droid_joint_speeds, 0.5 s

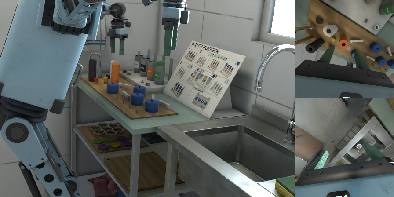R joints 9 110 27 126 -64 91 -112, 333 -371 353, 0 0 -100, 42 91 0, 110. L joints 123 97 -108 120 -94 86 50, 330 493 187, 2 0 -100, 45 -89 1, 62. Torso joints 464. Base. Camera -30 -1491 543, 25 93 -28, 97 -24 6

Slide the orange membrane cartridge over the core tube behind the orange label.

[0.02, -0.01, 0.00, 0.01, 0.00, 0.01, 0.00, 0.00, 0.04, 0.02, -0.17, 0.00, -0.08, -0.12, -0.01, 0.44, -0.002, 0.000, 0.000, 0.000]
